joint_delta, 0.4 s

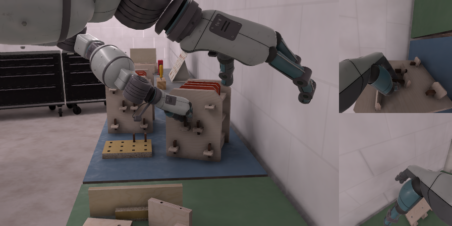R joints 118 61 -105 85 67 -40 97, 905 -433 456, 48 51 -72, 73 -69 0, 119, tips 21 -14 152, 34 129 154, 9 130 155. L joints 97 43 -109 93 12 -66 46, 857 313 179, 37 70 -62, -92 39 -10, 0, tips 23 -42 153, 25 -70 155, 9 -55 78. Torso joints 541. Base. Camera 704 -1005 565, 7 96 -26, 100 -7 -1

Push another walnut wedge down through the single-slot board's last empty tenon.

Rt500500500i500501500m500500500 L496484492505455441508510t499507500i499492500m500501508 B500500500
